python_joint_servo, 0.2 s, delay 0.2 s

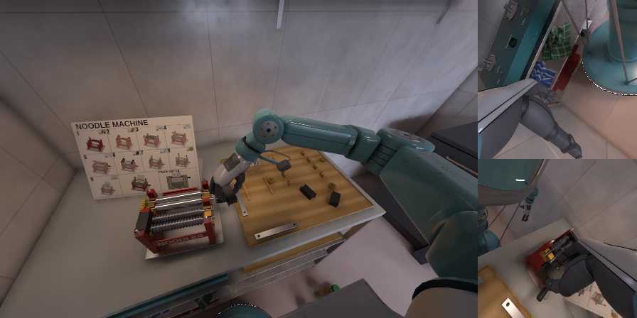R joints 79 42 -73 113 95 -66 -34, 415 -78 969, 8 0 -100, -14 99 -1, 21, tips 15 29 124, 22 65 125, 4 65 125. L joints -55 20 0 110 0 -35 1, 25 336 610, -38 27 -89, -88 21 44, 96, tips 15 12 123, 21 -106 124, 4 -106 125. Torso joints 299. Base. Head -17 43. Camera 150 -25 1359, 69 -22 -69, -30 -95 0
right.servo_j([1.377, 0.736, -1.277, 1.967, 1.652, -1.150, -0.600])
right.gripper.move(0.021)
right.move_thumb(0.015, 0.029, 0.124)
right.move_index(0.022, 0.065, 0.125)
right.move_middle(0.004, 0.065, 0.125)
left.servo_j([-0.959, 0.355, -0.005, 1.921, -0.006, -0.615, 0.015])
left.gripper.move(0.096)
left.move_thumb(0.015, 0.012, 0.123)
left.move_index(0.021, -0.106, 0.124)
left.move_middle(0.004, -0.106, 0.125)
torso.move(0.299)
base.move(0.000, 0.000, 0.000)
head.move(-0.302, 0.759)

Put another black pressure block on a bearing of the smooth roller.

right.servo_j([1.460, 0.549, -1.294, 1.882, 1.451, -1.126, -0.254])
right.gripper.move(0.007)
right.move_thumb(0.017, 0.049, 0.117)
right.move_index(0.020, 0.051, 0.120)
right.move_middle(0.004, 0.059, 0.122)
